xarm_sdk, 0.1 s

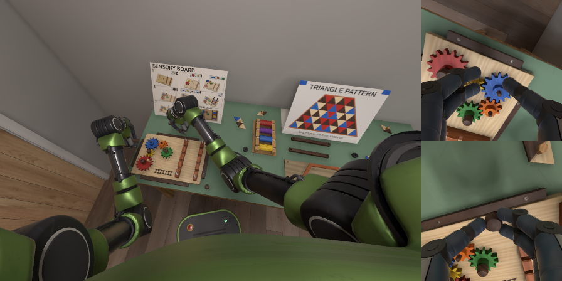R 602 74 85, -1 0 -100, -49 -87 1, 13, tips 0 -15 145, 12 15 146, -12 15 146. L 555 303 115, 0 0 -100, 100 -3 0, 27, tips 0 22 145, 12 -22 146, -12 -21 146. Base. Camera 99 -10 838, 48 -8 -88, -16 -99 0
right.set_servo_cartesian([602.3, 73.9, 85.3, 179.7, 0.2, -29.7])
right.set_gripper_position(90)
right.move_thumb(0.0, -15.3, 144.5)
right.move_index(11.5, 14.9, 146.4)
right.move_middle(-11.5, 15.3, 145.9)
left.set_servo_cartesian([555.4, 302.5, 115.0, -179.9, -0.1, 88.4])
left.set_gripper_position(181)
left.move_thumb(0.0, 22.3, 145.2)
left.move_index(11.5, -21.6, 146.3)
left.move_middle(-11.5, -21.5, 146.5)
base.move(0.0, 0.0, 0.0)

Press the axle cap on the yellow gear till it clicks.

right.set_servo_cartesian([580.0, 147.4, 83.7, 179.6, 0.2, -22.4])
right.set_gripper_position(0)
right.move_thumb(0.0, -7.2, 141.5)
right.move_index(11.5, 6.1, 143.4)
right.move_middle(-11.5, 6.5, 143.0)
left.set_servo_cartesian([555.2, 302.4, 114.7, -179.9, -0.1, 88.3])
left.set_gripper_position(180)
left.move_thumb(0.0, 22.4, 145.2)
left.move_index(11.5, -21.2, 146.2)
left.move_middle(-11.5, -21.0, 146.6)
base.move(0.0, -0.1, 0.0)
